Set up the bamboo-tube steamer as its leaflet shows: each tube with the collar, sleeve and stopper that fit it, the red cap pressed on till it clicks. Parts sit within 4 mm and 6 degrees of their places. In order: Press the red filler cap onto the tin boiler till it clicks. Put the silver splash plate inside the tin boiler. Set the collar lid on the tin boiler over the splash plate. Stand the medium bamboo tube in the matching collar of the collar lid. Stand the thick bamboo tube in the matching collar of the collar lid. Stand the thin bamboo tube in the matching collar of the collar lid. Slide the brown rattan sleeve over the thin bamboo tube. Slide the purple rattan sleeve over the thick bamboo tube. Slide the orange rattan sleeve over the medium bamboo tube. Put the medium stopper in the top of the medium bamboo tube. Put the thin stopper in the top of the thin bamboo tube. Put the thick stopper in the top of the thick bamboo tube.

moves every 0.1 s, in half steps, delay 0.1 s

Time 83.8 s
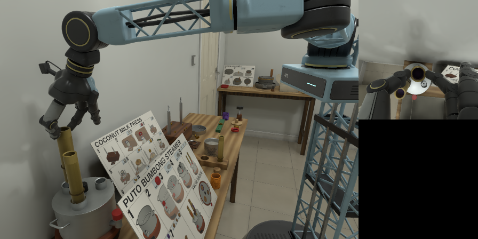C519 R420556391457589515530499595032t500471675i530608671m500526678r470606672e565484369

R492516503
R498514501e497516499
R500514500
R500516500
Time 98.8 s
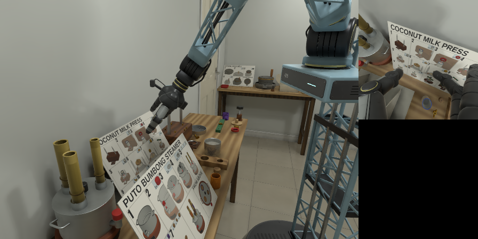C519 R475579458441581501505502600074t500450676i530622659m500547678r470624657e561441390

R551546591501514497500e454548518
R551546591502514496500e453550523
R552546588501512494500e451552527
R552544588499512496500e448554534
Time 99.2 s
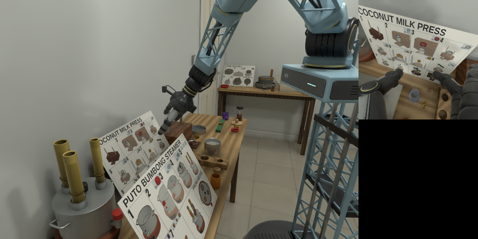C519 R487590479444583507516502599074t500450676i530622659m500547678r470624657e549454395

R552546588501514497500e447556539
R553546590501514497500e448558544
R552546588501514497500e448560548
R552546588501512497500e448566555
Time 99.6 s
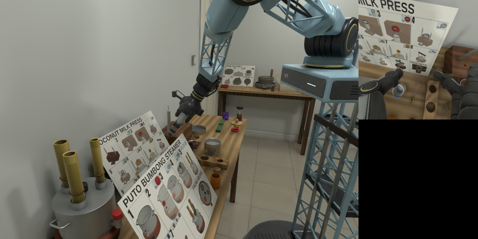C519 R498600497447584512525502597074t500450676i530622659m500547678r470624657e538466404

R552546588501510497500e449566560
R552550588501510497500e450568564
R549552585499510496500e455572568
R545552578499512496500
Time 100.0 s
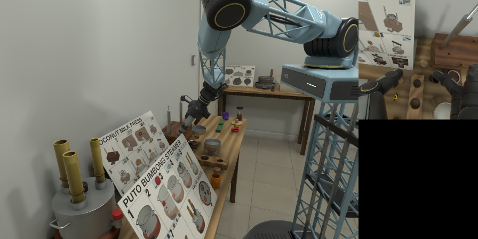C519 R507608514449585516532501595074t500450676i530622659m500547678r470624657e530477414

R539552570501514497500
R528546547501514497500
R515538526501512497500
R506522508
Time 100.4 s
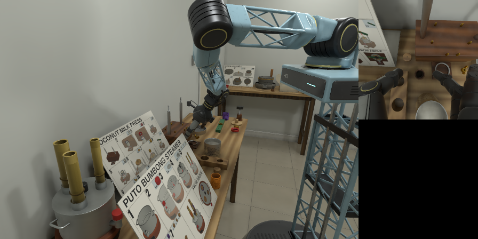C519 R515619528453586520540501592074t500450676i530622659m500547678r470624657e523489426

R501506502502504499500
hold
hold
R500500500
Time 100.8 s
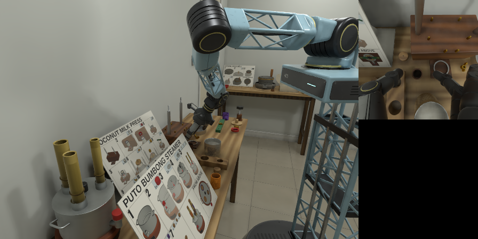C519 R516622529455586522544500590074t500450676i530622659m500547678r470624657e523491426

hold
R502512499t500504500i500503497m500496500
R502532499500498500500t500507500m500493500
R502548499t500510500m500490500
R500554500t500511500i500503497m500489500
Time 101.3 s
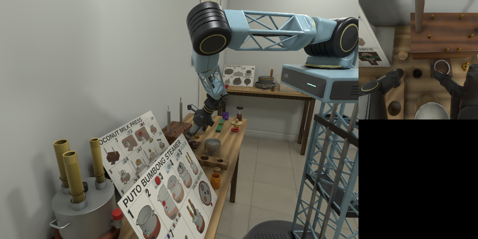C519 R516625529455586522543500590068t500453676i530622660m500544678r470624657e523493427

R502548499t500512500m500488500
R501538497t500512500m500488500
R502524499499500498500t500512500m500489500
R500510500t500505500m500494500
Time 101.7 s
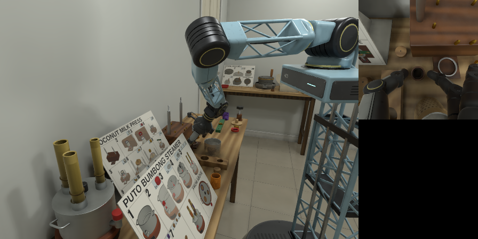C519 R516635529455586521543500590042t500465676i530621660m500531679r470624657e522502428

Rm500498499
Rt500504499i500503498m500491497r500499501
Rt500509497i500499501m500483494r500493506
Rt500514495i500494505m500478492
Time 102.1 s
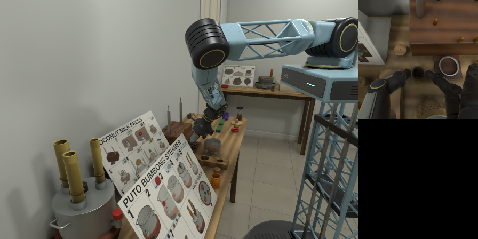C519 R516636528455587521543500590034t500470676i530621660m500527678r470624657e522503428

R500488500500498500500i500492506r500492506
R500466500500496500500i500491507r500492506e502478492
R491446487500492500500i500493505r500492506
R480436460500486500500i500492505m500479493r500492505
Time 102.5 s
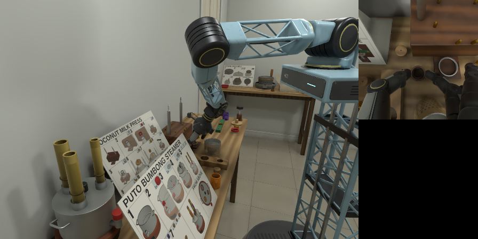C519 R516632528455587520541500591031t500471675i530613666m500525678r470614666e522498426

R467436435500482500500r500492505
R459436424500484500500i500494504r500492505
R456438419500488500500i500493504r500492505
R456440416500492500500r500492504e545420432
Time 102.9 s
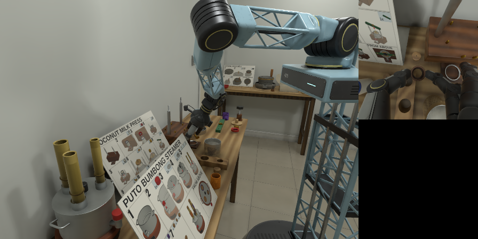C519 R510620517453587516531500595031t500471675i530606671m500525678r470605671e526487418

R456440416500492500500i500498501r500495502e549420437
R455442414500488500500i500498501r500497501e551422443
R455442417500488500500i500498501r500497501e552422452
R456442416500488500500
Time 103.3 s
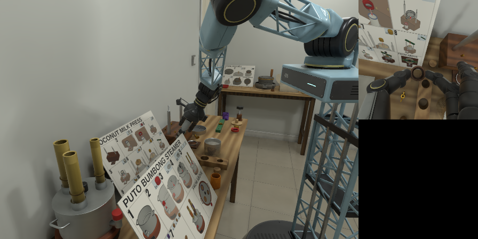C519 R500606497452587512523500597031t500471675i530601674m500525678r470597675e539466402

R455442414500486500500
R455442414500486500500
R455442417498486501500
R455442417497486499500
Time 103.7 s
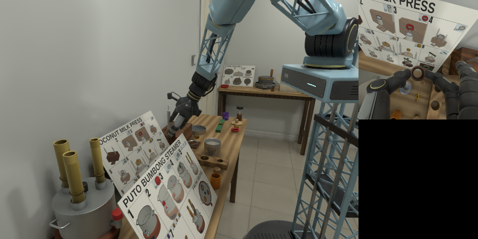C519 R490594479451587508514500599031t500471675i530599675m500525678r470595676e551450396

R455442414499486498500
R453442415500486500500
R455442414500486500500e548438496
R456442416500486500500
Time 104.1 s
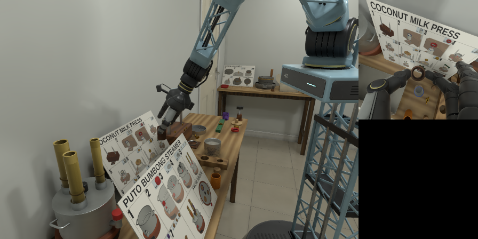C519 R482583463450587503505500600031t500471675i530599675m500525678r470595676e559438395

R455442417500486500500
R455442417498486501500
R453442415498486501500
R455442414500486500500e531454520
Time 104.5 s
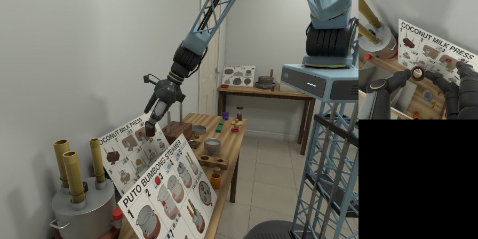C519 R473571445450587498495500600031t500471675i530599675m500525678r470595676e567426397

R453442415500486500500e529460517
R455442414499488498500e525470512
R456442416497488499500e523482498
R455442414498490501500
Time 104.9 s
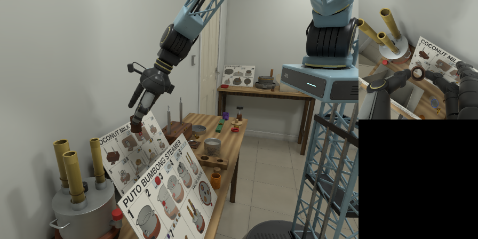C519 R463559427451587493486500599031t500471675i530599675m500525678r470595676e573418400

R455444414500490500500
R454444413500488500500e520514466
R457456420500486500500e509518472
R463476429498482501500e495516486
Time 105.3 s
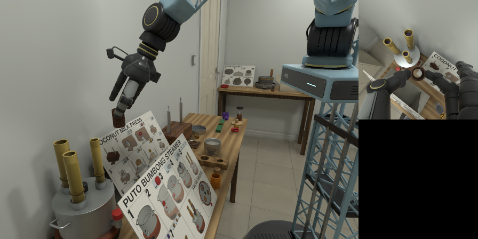C519 R454547410452587489478500598031t500471675i530599675m500525678r470595676e578418395

R471502452498482501500e483514500
R486526480e479514505
R498530497498496501500e483508507
R501516502e492502506
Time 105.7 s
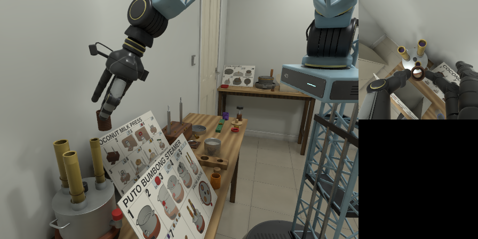C519 R448546399453587484468500595031t500471675i530599675m500525678r470595676e576422393

Re498498504
hold
hold
R482504495
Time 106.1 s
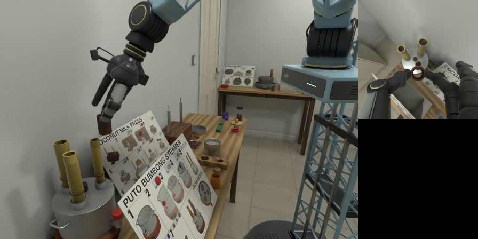C519 R449549399453587483468501595031t500471675i530599675m500525678r470595676e574422394

R464506491
R458512488
R467516491
R482518495501500502500
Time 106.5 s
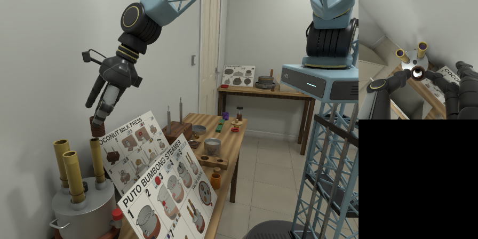C519 R443550397453587483468501595031t500471675i530599675m500525678r470595676e571427393

R494518499
R500524500
R501532502
R501546502e483522497
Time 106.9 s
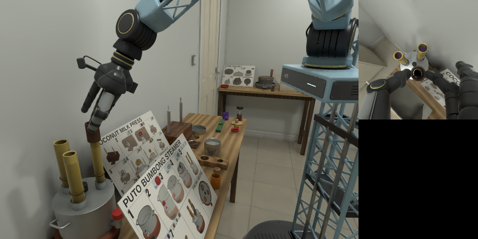C519 R441555396453587484468500595031t500471675i530599675m500525678r470595676e567431393

R500556500
R502564499
R500564500
R499564503e474534498
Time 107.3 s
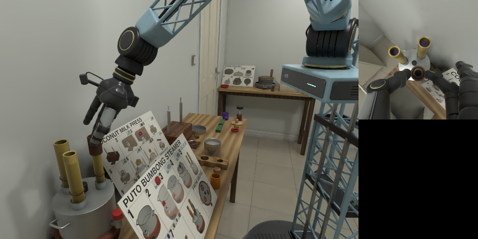C519 R441565396453587484468500595031t500471675i530599675m500525678r470595676e564435392

R500562500
R502556499
R501544502
R501526502
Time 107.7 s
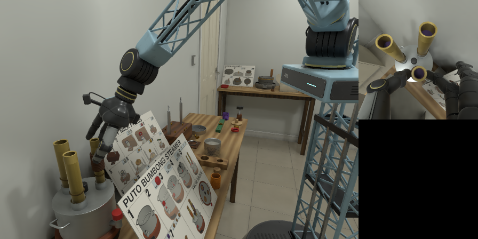C519 R440579396453587484468500595031t500471675i530599675m500525678r470595676e558443392

hold
hold
hold
Rt500510497i500499500m500484495
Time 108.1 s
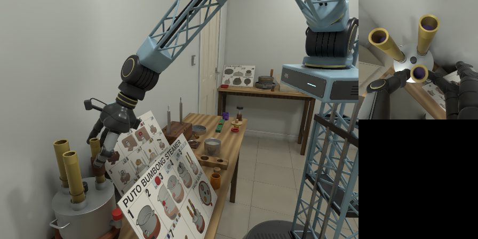C519 R440581396452586484468500595031t500471675i530599675m500525678r470595676e557443392

R500502500t500503499m500494498
Rt500499500i500501500m500501500
Ri500501500
Rt500499500
R501496502t500499500m500501500
R501474502t500497500m500502500
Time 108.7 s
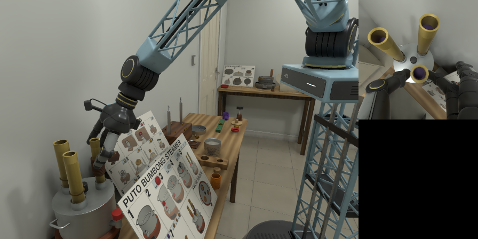C519 R440582396453587484468500595035t500470675i530599675m500528678r470595676e557444392

R500450500t500492500i500508495m500508500r500510495e520474498
R500420500t500489500i500514491m500511500r500519489e531460496
R504404502t500488500i500519487m500512500r500520488e539452497
R510406518501504497500t500488501i500515489m500511500r500518488
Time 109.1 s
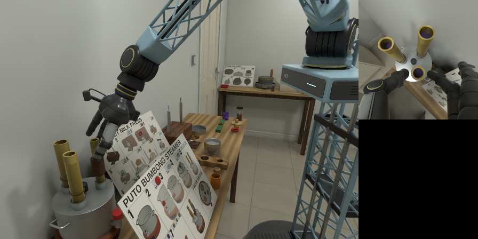C519 R441572396453587484468500595048t500463675i530606671m500534678r470604671e561438392

R522428538501508497500t500488501i500511491m500511500r500511492
R537464567501510497500t500488500i500507494m500511500r500507494
R549496588501508497500t500490500m500509500r500504497e507456534
R555516600501506497500t500495500e497462541
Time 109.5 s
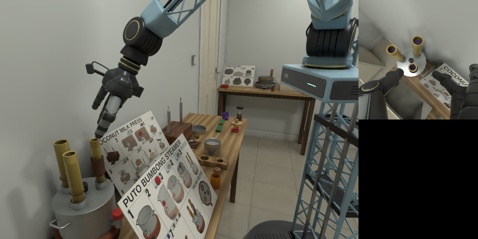C519 R446557406453587486473500596078t500448676i530623658m500549678r470622659e568425397

R556520602499506498500e494468543
R557520599499506498500t500499500i500501499
R557520599501506497500
R557522599502506496500e488486532
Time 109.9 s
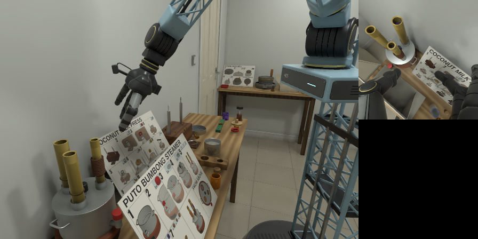C519 R456561424453587488476501597085t500445676i530624657m500553678r470624657e567420404

R556524598501506497500e487494524
R556524598501506497500e484500523
R557522599501508497500e482502523
R557522599501508497500e478504525
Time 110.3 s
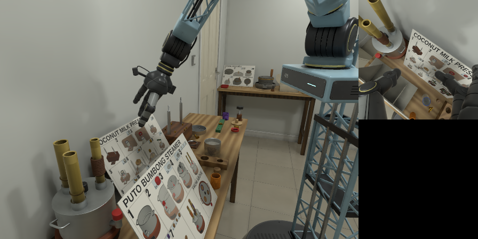C519 R468565445453588490480501598085t500445676i530624657m500553678r470624657e564418410

R556522598501508497500e474508525
R556524598501506497500e471512528
R556522598501506497500e469514529
R557522599501508497500e466518531
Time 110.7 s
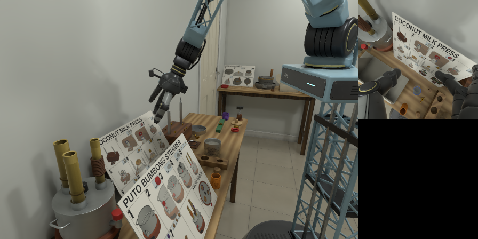C519 R479570465454588492485501599085t500445676i530624657m500553678r470624657e559419415

R557522599501508497500e462520536
R556522598501508497500e460522540
R556522598501508497500e458524544
R556522598499506498500e455528551
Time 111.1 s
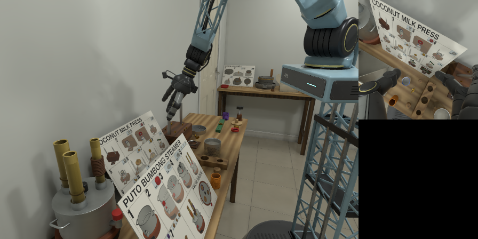C519 R491575486455589495491501600085t500445676i530624657m500553678r470624657e551423423

R556522598499506498500e454530556
R557522599501508497500e456530560
R556522598501508497500e457532564
R556522598501508497500e459534570
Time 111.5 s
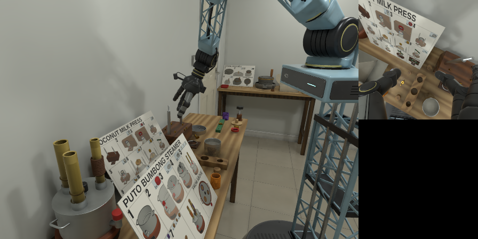C519 R504580509456590497497502600085t500445676i530624657m500553678r470624657e540431438

R556522598501508497500e459536575
R557522599501506497500e463536579
R556520598501506497500e466538584
R556522598499508498500e468540588
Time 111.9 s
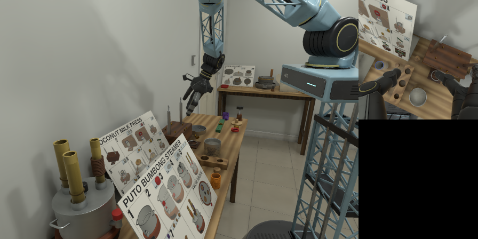C519 R514584527457590499501501600085t500445676i530624657m500553678r470624657e533437450

R556520598500508500500e472540590
R558522598502508499500e478540591
R557522599501508497500e483540592
R556522598501506497500e487540594
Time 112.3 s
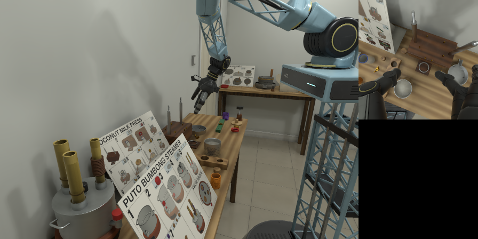C519 R527589550458591501507502600085t500445676i530624657m500553678r470624657e527447474

R556522598501506497500e493540595
R556520598502508499500e499542596
R557520597502508499500e503540593
R557520597501508497500e508540592
